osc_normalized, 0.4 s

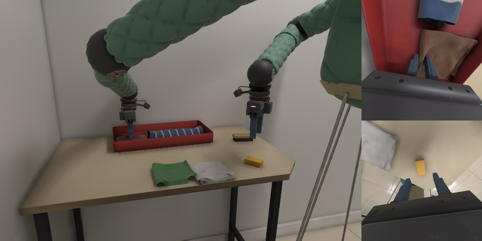R 426 -64 124, 0 0 -100, 29 -96 0, 56. L 933 161 26, -9 5 -99, -89 44 10, 18. Base. Camera -55 697 417, 73 -62 -28, -65 -76 0

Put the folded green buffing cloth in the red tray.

[-0.002, 0.000, 0.001, 0.000, 0.000, 0.000, -0.02, 0.022, -0.006, 0.013, -0.018, -0.028, 0.000, 0.57, 0.000, 0.000, 0.000]
